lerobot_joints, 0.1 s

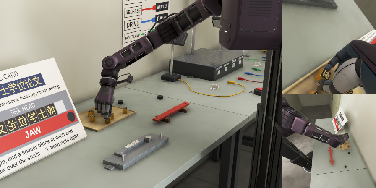R joints 41 46 -68 57 113 -52 -90, 471 -257 829, 0 0 -100, 26 97 0, 10, tips 13 23 104, 13 55 105, 6 37 62, -8 34 55, -18 32 50. Torso joints 803. Base. Camera 489 1350 1448, -8 -95 -31, -100 8 3
{"j1.pos": 41.4, "j2.pos": 45.5, "j3.pos": -67.6, "j4.pos": 56.7, "j5.pos": 113.2, "j6.pos": -52.1, "j7.pos": -90.2, "grip.pos": 12, "thumb_x.pos": 12.6, "thumb_y.pos": 23.3, "thumb_z.pos": 104.2, "index_x.pos": 12.8, "index_y.pos": 55.3, "index_z.pos": 105.3, "middle_x.pos": 5.6, "middle_y.pos": 36.6, "middle_z.pos": 62.2, "ring_x.pos": -8.0, "ring_y.pos": 33.8, "ring_z.pos": 55.2, "little_x.pos": -18.1, "little_y.pos": 32.4, "little_z.pos": 50.0, "t1.pos": 802.6, "forward.pos": 0.0, "left.pos": 0.0, "turn_left.pos": 0.0}

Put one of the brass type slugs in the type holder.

{"j1.pos": 41.3, "j2.pos": 45.4, "j3.pos": -67.5, "j4.pos": 56.4, "j5.pos": 113.2, "j6.pos": -52.0, "j7.pos": -90.4, "grip.pos": 5, "thumb_x.pos": 12.6, "thumb_y.pos": 26.8, "thumb_z.pos": 104.2, "index_x.pos": 12.8, "index_y.pos": 49.7, "index_z.pos": 105.3, "middle_x.pos": 5.5, "middle_y.pos": 36.6, "middle_z.pos": 62.4, "ring_x.pos": -8.2, "ring_y.pos": 33.6, "ring_z.pos": 54.7, "little_x.pos": -17.9, "little_y.pos": 32.4, "little_z.pos": 49.7, "t1.pos": 802.6, "forward.pos": 0.1, "left.pos": 0.1, "turn_left.pos": 0.0}
